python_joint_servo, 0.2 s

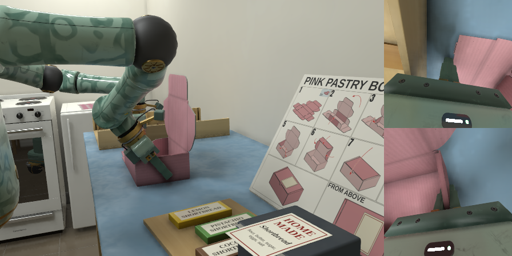R joints 97 16 -121 109 71 -92 148, 488 -80 25, 57 -13 -81, -20 -98 1, 9. L joints 74 39 -77 74 104 -101 51, 558 280 12, 1 2 -100, -25 -97 -2, 0. Torso joints 337. Base. Camera 122 -868 317, 49 85 -20, 86 -50 -4
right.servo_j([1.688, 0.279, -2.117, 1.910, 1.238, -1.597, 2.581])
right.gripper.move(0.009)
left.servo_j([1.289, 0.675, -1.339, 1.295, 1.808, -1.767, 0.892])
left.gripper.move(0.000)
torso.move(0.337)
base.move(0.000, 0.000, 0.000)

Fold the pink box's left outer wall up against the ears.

right.servo_j([1.670, 0.265, -2.137, 1.898, 1.209, -1.614, 2.606])
right.gripper.move(0.004)
left.servo_j([1.255, 0.734, -1.315, 1.413, 1.720, -1.669, 0.901])
torso.move(0.336)
